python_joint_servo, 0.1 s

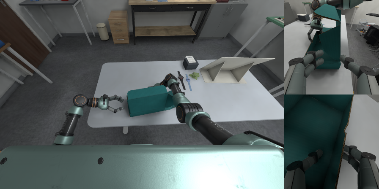R joints 38 -2 39 38 -84 -41, 571 -67 29, -8 63 -77, 82 48 30, 45, tips 0 -31 145, 12 31 146, -12 31 147. L joints -8 25 108 84 -78 16, 411 141 162, 16 -87 -47, -98 -19 0, 40, tips 0 29 146, 12 -28 147, -12 -27 146. Torso joints 743. Base. Head 0 57. Camera 117 0 741, 54 0 -84, 0 -100 0
right.servo_j([0.665, -0.040, 0.679, 0.655, -1.459, -0.716])
right.gripper.move(0.045)
right.move_thumb(0.000, -0.031, 0.145)
right.move_index(0.012, 0.031, 0.146)
right.move_middle(-0.012, 0.031, 0.147)
left.servo_j([-0.138, 0.440, 1.887, 1.471, -1.363, 0.287])
left.gripper.move(0.040)
left.move_thumb(0.000, 0.029, 0.146)
left.move_index(0.012, -0.028, 0.147)
left.move_middle(-0.012, -0.027, 0.146)
torso.move(0.743)
base.move(0.000, 0.000, 0.000)
head.move(-0.001, 1.001)

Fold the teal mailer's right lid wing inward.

right.servo_j([0.662, -0.041, 0.650, 0.660, -1.427, -0.743])
right.gripper.move(0.053)
right.move_thumb(0.000, -0.039, 0.147)
right.move_middle(-0.012, 0.031, 0.146)
left.servo_j([-0.132, 0.436, 1.882, 1.468, -1.368, 0.289])
left.move_index(0.012, -0.028, 0.146)
torso.move(0.742)
